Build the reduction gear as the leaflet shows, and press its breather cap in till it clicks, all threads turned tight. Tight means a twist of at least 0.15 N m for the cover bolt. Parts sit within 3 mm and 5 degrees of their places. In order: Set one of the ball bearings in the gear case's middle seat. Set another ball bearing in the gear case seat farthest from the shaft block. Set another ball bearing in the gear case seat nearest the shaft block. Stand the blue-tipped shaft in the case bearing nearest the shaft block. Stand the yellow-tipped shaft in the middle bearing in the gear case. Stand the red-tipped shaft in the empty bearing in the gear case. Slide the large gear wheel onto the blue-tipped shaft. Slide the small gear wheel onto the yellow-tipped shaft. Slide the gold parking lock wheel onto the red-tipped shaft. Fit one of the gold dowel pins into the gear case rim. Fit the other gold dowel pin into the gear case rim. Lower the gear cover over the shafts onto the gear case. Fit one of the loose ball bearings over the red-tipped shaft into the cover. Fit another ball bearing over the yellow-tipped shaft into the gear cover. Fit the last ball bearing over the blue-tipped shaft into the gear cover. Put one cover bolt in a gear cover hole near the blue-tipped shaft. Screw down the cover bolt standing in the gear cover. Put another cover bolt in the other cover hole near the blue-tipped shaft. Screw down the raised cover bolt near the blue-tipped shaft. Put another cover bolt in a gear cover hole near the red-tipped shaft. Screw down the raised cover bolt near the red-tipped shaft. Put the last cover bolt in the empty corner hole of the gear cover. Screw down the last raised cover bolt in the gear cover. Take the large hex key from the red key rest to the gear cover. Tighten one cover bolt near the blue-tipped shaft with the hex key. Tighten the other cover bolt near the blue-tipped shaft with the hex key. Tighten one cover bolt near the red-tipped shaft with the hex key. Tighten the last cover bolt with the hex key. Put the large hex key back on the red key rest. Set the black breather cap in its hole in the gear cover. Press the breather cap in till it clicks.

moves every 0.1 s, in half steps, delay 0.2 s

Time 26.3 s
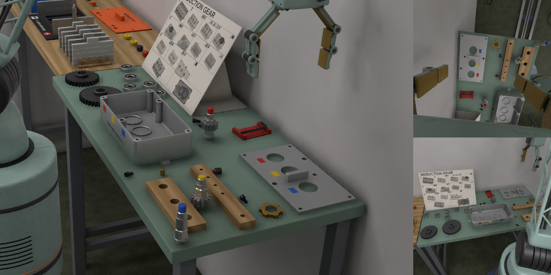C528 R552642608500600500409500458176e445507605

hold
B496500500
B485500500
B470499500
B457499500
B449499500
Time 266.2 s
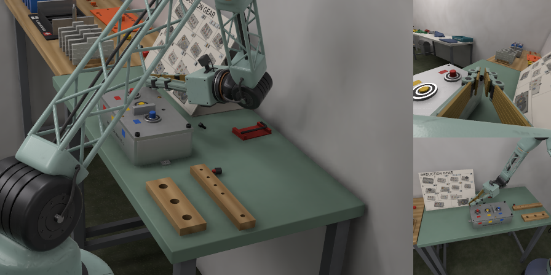C528 R468690700420521556557500582012e502569606

hold
hold
R501500502
hold
hold
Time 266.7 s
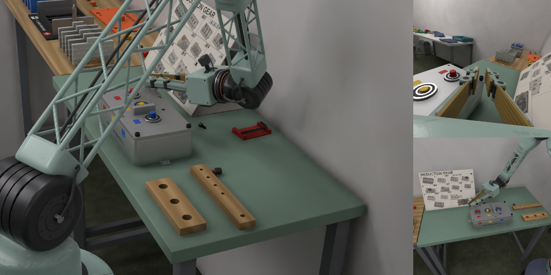C528 R468690700420521556557500582026e502569606

R499494498502500499500
R499480498502498493500
R500470500502496480500
R500474500504492463500
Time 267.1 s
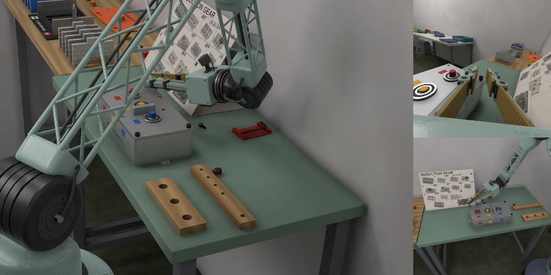C528 R468690700420521556557500582026e502568606

R498480501506488449500
R497484502505484442500
R496486501504480441500
R498492501501478440500
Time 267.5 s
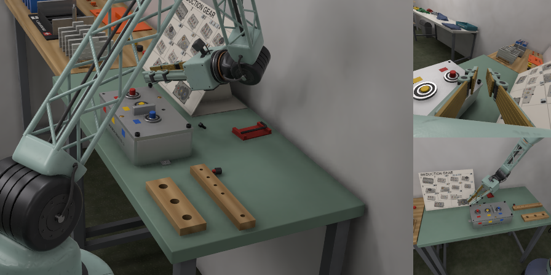C528 R468685700424538552550484585026e494556599

R498494501500476442500
R496498501499472444500
R497500502498470446500
R497502502495468445500
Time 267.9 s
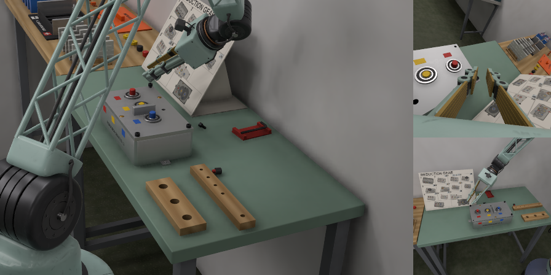C528 R467682700438566542523465591026e478543591

R494502502492466448500
R494504505490462449500
R494506505487462452500
R494506502484462454500
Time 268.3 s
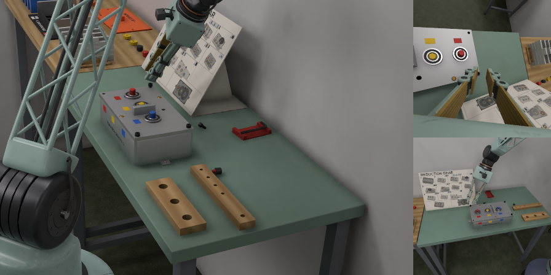C528 R467682700459587528486464592026e465538590

R494508502483464460500
R495508504485468466500
R496508501486474473500
R496508501488482479500
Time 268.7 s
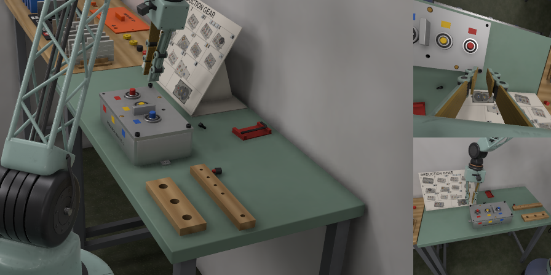C528 R466683701487599509448486584026e451539597

R497510500492488486500
R499512498
R499510498
R500506500
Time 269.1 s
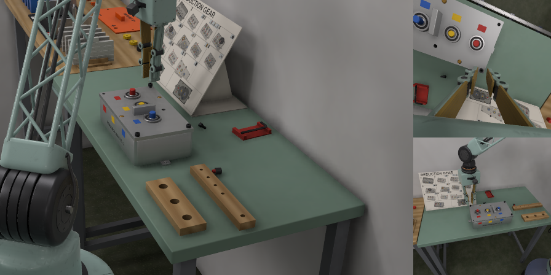C528 R465685702499600501437499577026e447541600

R500502500
hold
hold
R500508497500500500491
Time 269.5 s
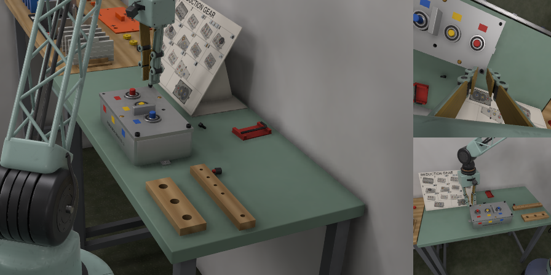C528 R465686702500600501436499577026e447542601

R499514496
R499518498
R498516501
R495510507
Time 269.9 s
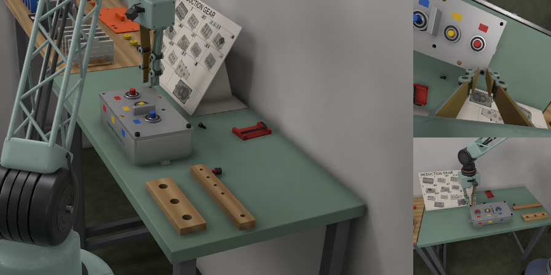C528 R465689701500600501436499577017e447542602

R491502507
R484500500
R480500491
R490500485
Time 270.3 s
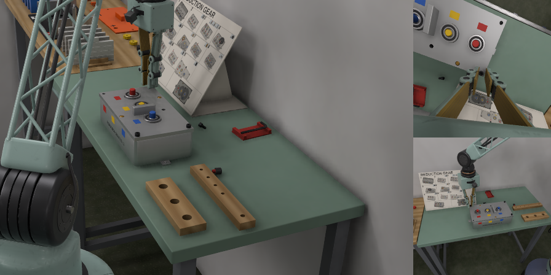C528 R464690702500600500436500577018e446543603

R506498482
R518498493
R523498510
R528500516
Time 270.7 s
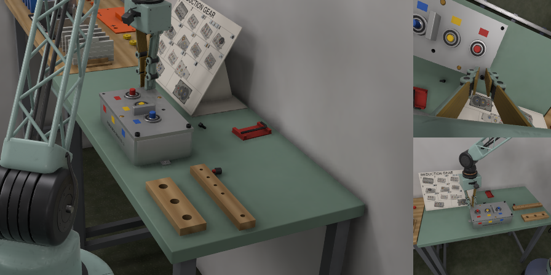C528 R463690699500600501436499577018e446541601

R525500516
R509500518
R494500518
R482502507
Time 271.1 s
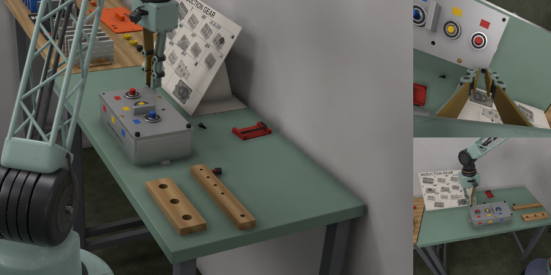C528 R467690702499600501436499577017e448543603

R478500492
R470500485
R475500484
R489500483
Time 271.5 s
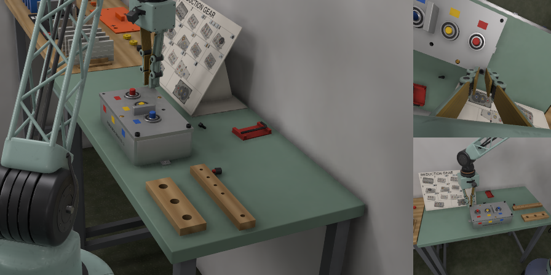C528 R465690702500600500436500577018e447544604

R506500482
R518498493
R523498510
R528500516
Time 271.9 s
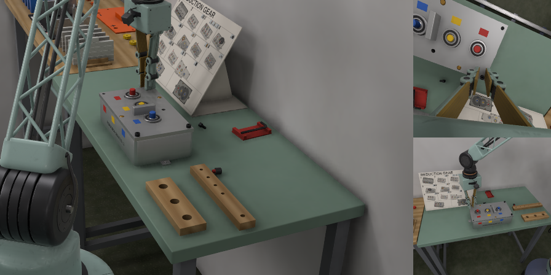C528 R463690699500600501436499577018e446541601

R525500516
R509500518
R494502518
R481504508
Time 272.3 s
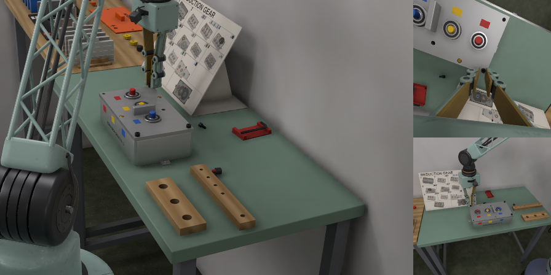C528 R468690703499600501436499577017e448544603

R475502492
R470500485
R475500484
R491500482
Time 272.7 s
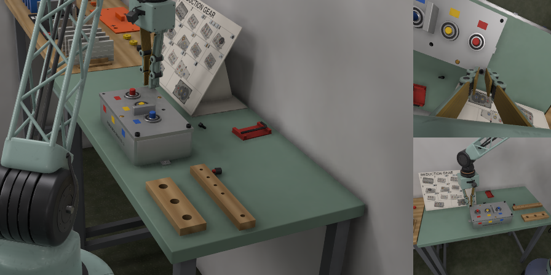C528 R465690702500600500436500577018e447544604

R506500482
R518498493
R523498510
R528500516
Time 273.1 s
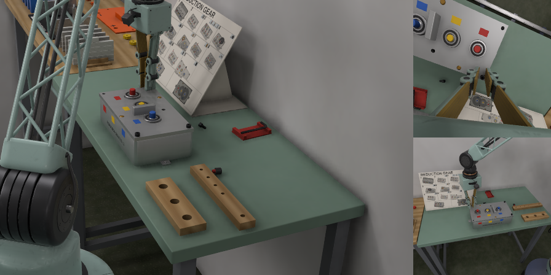C528 R463690699500600501436499577018e446541601

R525500516
R509500518
R494502518
R481502508
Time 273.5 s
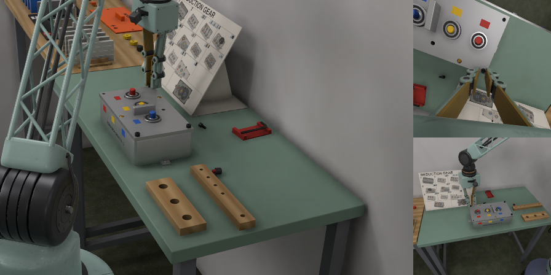C528 R468690703499600501436499577017e448544604

R477500493
R470498485
R473498486
R481498492
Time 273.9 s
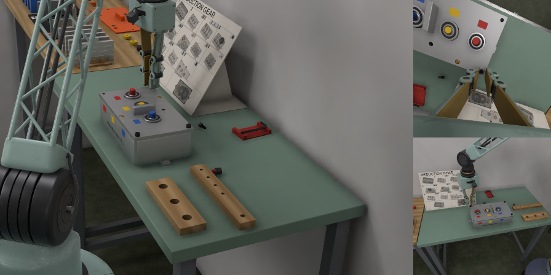C528 R465690702500600500436500577019e447544604

hold
hold
hold
R502500493
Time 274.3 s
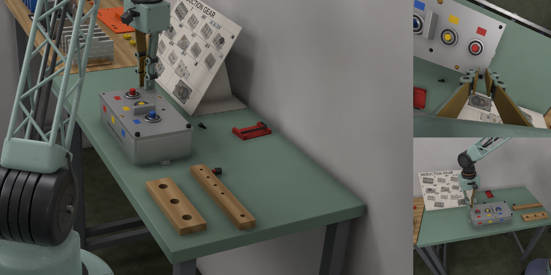C528 R462690700501600500437500577019e445542602

R510500487
R519500495
R523500510
R527500514
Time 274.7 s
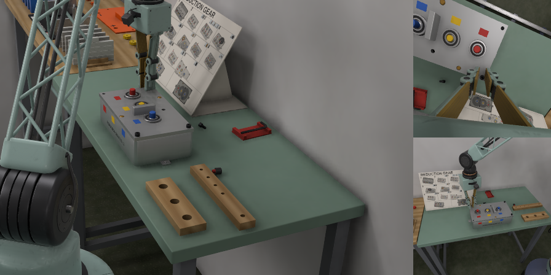C528 R463690699500600501436499577018e445541601

R525500516
R509500518
R494500518
R481502508
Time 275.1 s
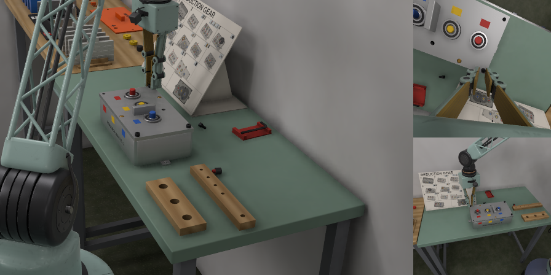C528 R467690703499600501436499577017e448543603

R477500493
R470500485
R473500483
R489500483
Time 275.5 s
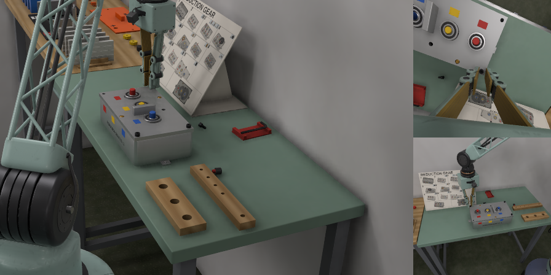C528 R464691702500600500436500577019e446543603

R506500482
R519498495
R523498510
R527500514
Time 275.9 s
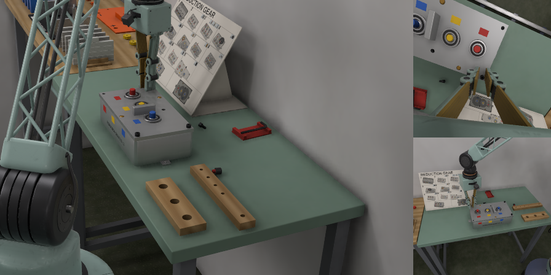C528 R463691699500600501436499577018e446541601

R525500516
R509500518
R494500518
R479500506
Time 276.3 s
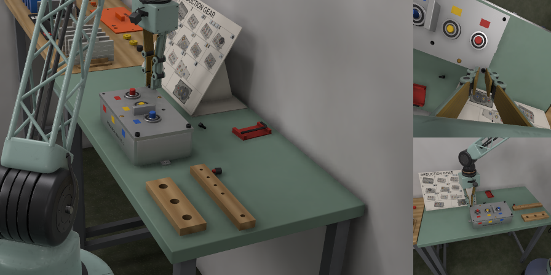C528 R468690703499600501436499577017e448544604

R477500493
R473500486
R475502484
R489502480
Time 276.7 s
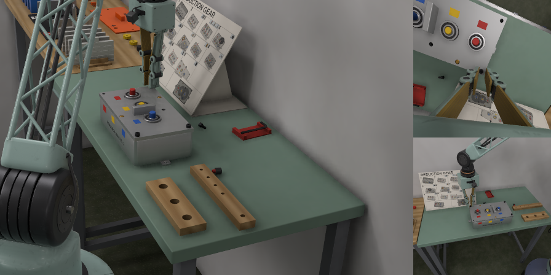C528 R465690702500600500436500577018e447544604

R506502482
R519500495
R523500510
R527500514
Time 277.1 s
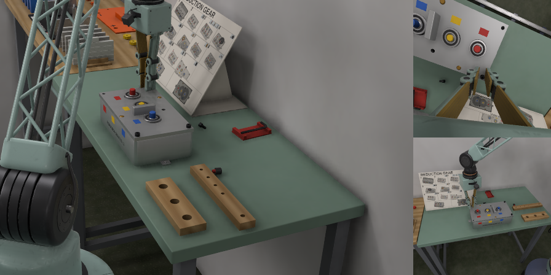C528 R464690699500600501436499577018e446541601

R525500516
R509502518
R494502518
R479502506
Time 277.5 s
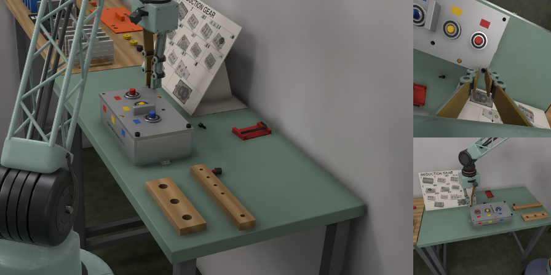C528 R467690703499600501436499577017e448543603

R475500492
R472500487
R475498484
R488498482
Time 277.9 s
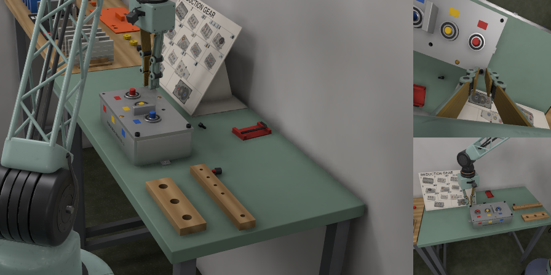C528 R464691702500600500436500577019e446543603

R506498482
R519500495
R523500510
R528500516
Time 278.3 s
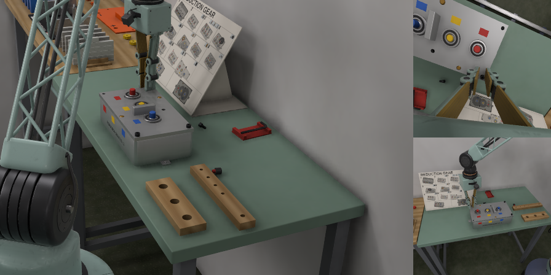C528 R463690699500600501436499577018e445541601

R527500517
R511502520
R494502518
R483500508
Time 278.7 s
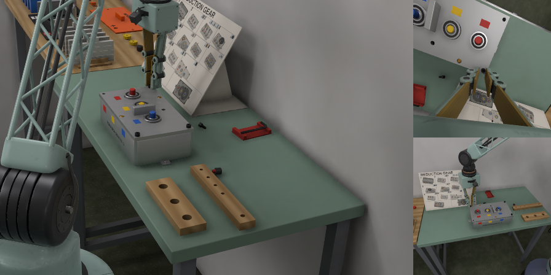C528 R467690703499600501436499577017e448543603

R485498494
R486500488
R493500488
R498500491
